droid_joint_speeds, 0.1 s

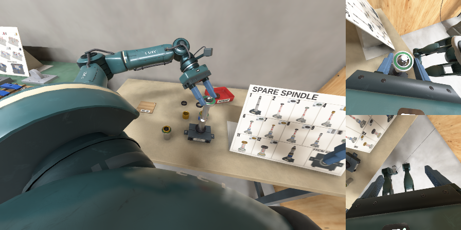R joints 110 44 -88 113 -70 98 -109, 387 -155 274, 0 0 -100, 0 -100 0, 110. L joints 78 71 -73 103 -46 73 -68, 421 215 234, -6 -78 -62, -100 7 0, 53. Torso joints 335. Base. Head 46 46. Camera 85 58 504, 48 50 -72, 72 -69 0

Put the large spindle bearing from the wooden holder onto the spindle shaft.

[0.00, 0.00, 0.00, 0.00, 0.00, 0.00, 0.00, 0.00, -0.41, -0.01, -0.11, -0.05, -0.08, -0.30, -0.42, 0.60, 0.001, 0.000, 0.000, 0.00, 0.00, 0.00]
